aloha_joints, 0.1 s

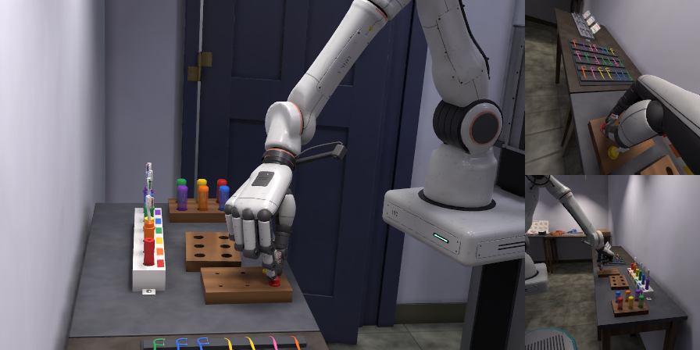R joints 5 20 126 72 35 -115, 571 95 57, -4 17 -98, 84 53 6, 0, tips 21 51 176, 24 74 178, 9 61 101, -14 57 90, -30 55 81. Torso joints 488. Base. Camera 1148 1167 588, -43 -86 -28, -90 44 6
[0.092, 0.343, 2.191, 1.262, 0.618, -2.015, 0.00, 0.021, 0.051, 0.176, 0.024, 0.074, 0.178, 0.009, 0.061, 0.101, -0.014, 0.057, 0.090, -0.030, 0.055, 0.081, 0.488, 0.000, 0.000, 0.000]

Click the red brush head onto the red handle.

[0.092, 0.343, 2.191, 1.262, 0.618, -2.016, 0.00, 0.022, 0.061, 0.173, 0.025, 0.065, 0.174, 0.009, 0.061, 0.096, -0.014, 0.057, 0.086, -0.029, 0.056, 0.077, 0.488, 0.000, 0.000, 0.000]
